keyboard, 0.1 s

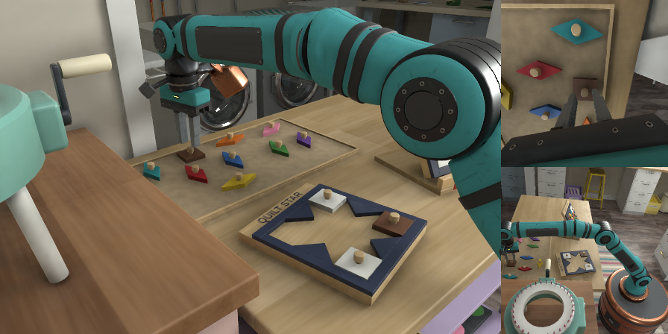R -149 366 849, 0 100 0, -79 0 62, 29. Base. Camera 418, -1 46 89, 100 3 0

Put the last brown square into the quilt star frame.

> f4
